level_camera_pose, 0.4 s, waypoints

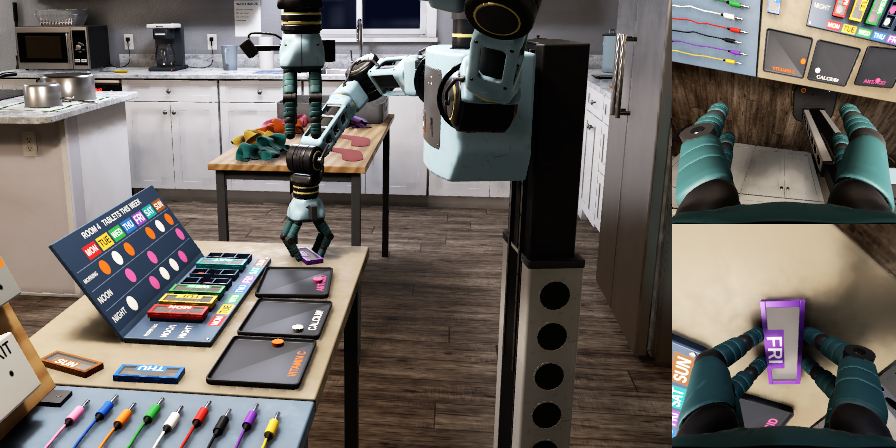R -72 558 1794, 0 100 0, 92 0 38, 37, tips 19 -27 130, 19 26 130, -19 26 131, -19 -27 130. L -50 172 1210, 0 100 0, -3 0 100, 112, tips 19 66 131, 19 -66 131, -19 -66 131, -19 66 131. Base. Camera 572, 0 26 96, 100 1 0
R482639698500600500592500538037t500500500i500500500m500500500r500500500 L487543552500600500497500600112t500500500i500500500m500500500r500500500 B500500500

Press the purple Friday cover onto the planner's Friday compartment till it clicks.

R482636699500600500592500538021t500507499i500488497m500489498r500512497 L487543553500600500497500600112
